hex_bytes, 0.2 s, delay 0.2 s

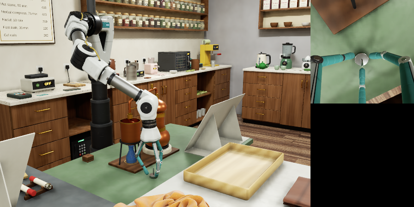R -14 549 1217, 7 100 0, 99 -7 -14, 41, tips 0 -28 199, 22 13 198, -23 13 199. Base. Camera 1292, 0 20 98, 100 1 0

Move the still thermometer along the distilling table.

800800800800800800BA4800800800800800800800800800800800800
